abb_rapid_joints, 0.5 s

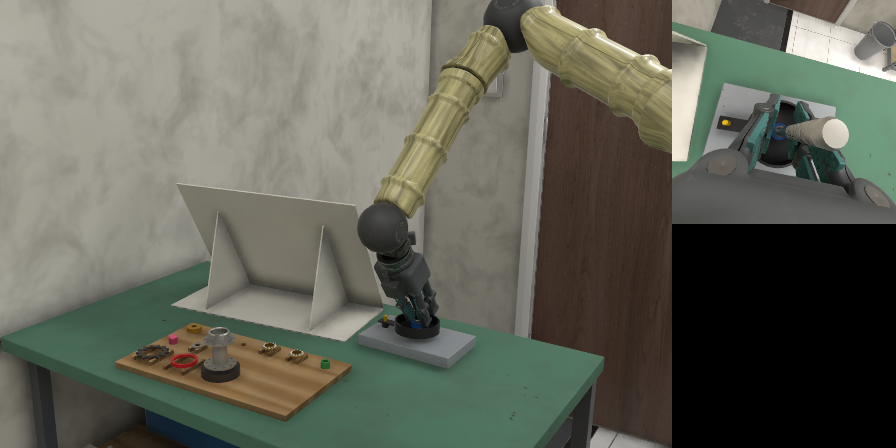R joints 131 54 15 121 -89 -80 -3, 498 -502 72, -34 -46 -82, -81 59 0, 21. Torso joints 693. Base. Camera 602 861 614, 4 -96 -27, -100 -4 0
MoveAbsJ [131.1,53.6,14.9,121.0,-89.5,-79.5,-2.6], vmax, fine, tool0;
g_MoveTo 20.6;
Set_torso [692.9];
Set_base [0.0,0.0,0.0];

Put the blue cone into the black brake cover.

MoveAbsJ [130.5,53.8,15.3,120.8,-89.8,-79.4,-2.4], vmax, fine, tool0;
g_MoveTo 16.3;
Set_torso [694.0];
